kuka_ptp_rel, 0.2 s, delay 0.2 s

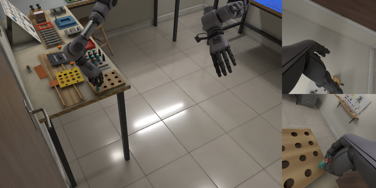R joints 24 13 44 51 -76 -107, 452 -292 866, 0 0 -100, 9 100 0, 12, tips 16 34 124, 22 61 125, 5 60 125, -11 40 63, -27 37 56. L joints -10 20 122 159 57 -169, 481 332 1126, 34 53 -78, -92 2 -39, 96, tips 15 12 123, 26 -105 124, 5 -106 125, -16 -106 122, -40 -102 103. Torso joints 706. Base. Camera 1366 306 1778, -68 -25 -69, -33 94 -2

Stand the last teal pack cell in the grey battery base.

R: PTP_REL {A1 -3.65, A2 1.26, A3 11.49, A4 0.54, A5 -5.64, A6 5.31}
R: GRIP(0.0)
R: SET_thumb({thumb_x 0.4, thumb_y 1.0, thumb_z 0.0})
R: SET_index({index_x 0.0, index_y -1.0, index_z -0.2})
R: SET_ring({ring_x 0.0, ring_y 0.0, ring_z -2.3})
R: SET_little({little_x 0.0, little_y -0.1, little_z -1.2})
